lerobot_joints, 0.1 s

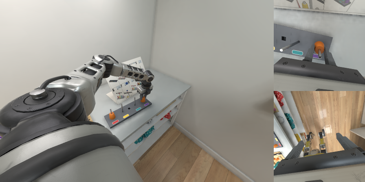R joints 125 42 -98 108 -60 97 -114, 374 -152 392, 0 0 -100, 0 -100 0, 110. L joints 82 56 -109 71 84 -67 104, 489 447 61, 1 17 -99, 100 -8 -1, 32. Torso joints 446. Base. Head 49 38. Camera 96 66 552, 51 60 -62, 76 -65 0
{"right_j1.pos": 125.3, "right_j2.pos": 41.7, "right_j3.pos": -97.5, "right_j4.pos": 107.8, "right_j5.pos": -60.1, "right_j6.pos": 97.3, "right_j7.pos": -113.7, "right_grip.pos": 100, "left_j1.pos": 82.2, "left_j2.pos": 56.1, "left_j3.pos": -108.7, "left_j4.pos": 71.0, "left_j5.pos": 83.9, "left_j6.pos": -67.1, "left_j7.pos": 104.4, "left_grip.pos": 29, "t1.pos": 446.0, "forward.pos": 0.0, "left.pos": 0.0, "turn_left.pos": 0.0, "pan.pos": 49.5, "tilt.pos": 38.0}

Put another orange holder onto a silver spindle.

{"right_j1.pos": 125.2, "right_j2.pos": 41.7, "right_j3.pos": -97.6, "right_j4.pos": 107.8, "right_j5.pos": -60.1, "right_j6.pos": 97.3, "right_j7.pos": -113.7, "right_grip.pos": 100, "left_j1.pos": 82.0, "left_j2.pos": 55.7, "left_j3.pos": -109.6, "left_j4.pos": 70.4, "left_j5.pos": 84.2, "left_j6.pos": -66.1, "left_j7.pos": 104.4, "left_grip.pos": 20, "t1.pos": 446.0, "forward.pos": 0.0, "left.pos": 0.0, "turn_left.pos": 0.0, "pan.pos": 49.4, "tilt.pos": 38.0}
